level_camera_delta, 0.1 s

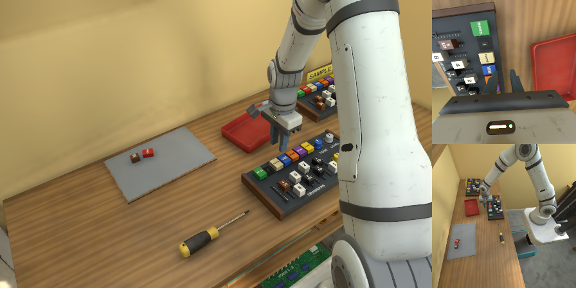R 142 617 693, 0 100 0, -52 0 85, 26. Base. Camera 1541, -4 66 75, 100 6 0

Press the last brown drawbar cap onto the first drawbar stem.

R435500503500500501500 B500500500
